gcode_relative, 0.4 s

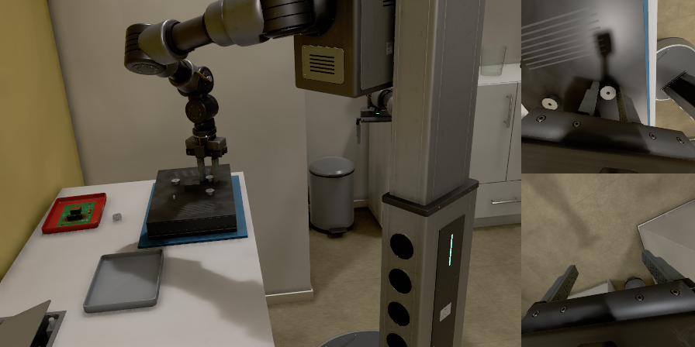R 425 -503 25, 0 0 -100, 74 68 0, 110. L 496 189 74, 0 0 -100, -87 -49 0, 32. Base. Camera -702 972 645, 72 -59 -37, -65 -76 -6

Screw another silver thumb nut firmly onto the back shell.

T2 G91 G1 X0.3 Y0.0 Z0.1 A0.2 B0.1 C47.9 S31.6
